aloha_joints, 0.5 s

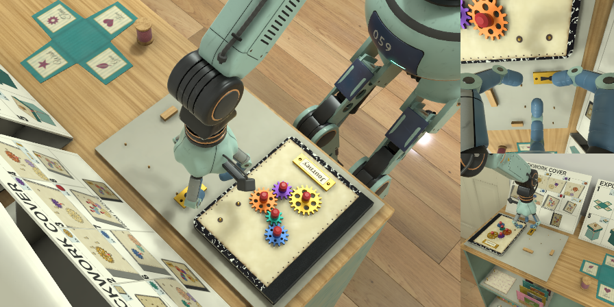R joints -7 41 77 -1 52 33, 574 68 858, 0 0 -100, 90 -43 0, 43, tips 0 -29 133, 26 15 133, -25 14 132. Torso joints 240. Camera 839 442 1713, -33 -39 -86, -80 60 3
[-0.114, 0.721, 1.345, -0.026, 0.911, 0.574, 0.30, 0.000, -0.029, 0.133, 0.026, 0.015, 0.133, -0.025, 0.014, 0.132, 0.240]

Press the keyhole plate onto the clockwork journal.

[-0.093, 0.800, 1.238, -0.025, 0.932, 0.502, 0.30, 0.000, -0.029, 0.133, 0.026, 0.015, 0.132, -0.025, 0.014, 0.132, 0.240]
